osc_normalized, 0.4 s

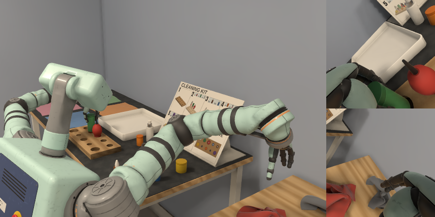R 527 -439 1033, 0 0 -100, 100 0 0, 81, tips 13 -10 103, 18 89 104, 3 90 105. L 604 564 893, 0 0 -100, -99 10 0, 31, tips 12 -16 104, 18 -59 105, 3 -61 105. Base. Camera -238 -751 1461, 68 66 -32, 70 -72 0

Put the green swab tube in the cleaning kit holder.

[0.000, 0.000, 0.000, 0.000, 0.000, 0.000, -1.00, 0.000, 0.000, 0.000, 0.000, 0.000, 0.000, 0.000, 0.000, 0.000, 0.001, -0.006, -0.009, 0.000, 0.000, 0.000, 0.60, 0.000, 0.000, 0.000, 0.000, 0.000, 0.000, 0.000, 0.000, 0.000, 0.000, 0.000, 0.000]
